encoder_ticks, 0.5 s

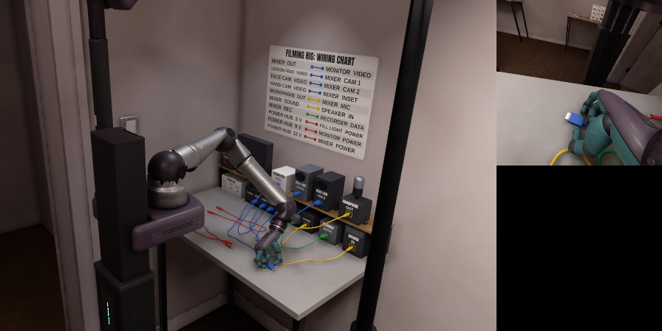R joints -20 88 -48 84 39 71 167, 381 -171 -3, -12 -39 -91, -96 29 0, 18, tips 17 24 106, 17 70 108, 6 44 74, -10 40 66, -22 39 59. Torso joints 785. Base. Camera -591 -1021 858, 66 67 -34, 72 -69 5
1822,3051,1500,3009,2494,2854,3950,18,17,24,106,17,70,108,6,44,74,-10,40,66,-22,39,59,785,0,0,2048

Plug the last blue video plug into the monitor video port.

1823,3052,1500,3006,2494,2854,3951,11,17,29,106,18,64,107,6,44,74,-10,40,66,-21,38,58,785,0,0,2048
